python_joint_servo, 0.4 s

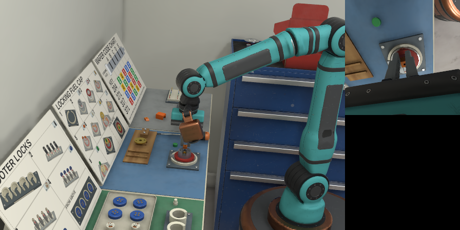R joints -5 -5 116 0 69 -70, 580 49 859, 1 1 -100, -97 26 0, 13. Camera 905 1481 1627, -17 -90 -41, -99 16 5
arm.servo_j([-0.091, -0.094, 2.027, 0.007, 1.201, -1.219])
arm.gripper.move(0.013)

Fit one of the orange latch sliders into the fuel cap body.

arm.servo_j([-0.091, -0.092, 2.034, 0.007, 1.191, -1.220])
arm.gripper.move(0.000)
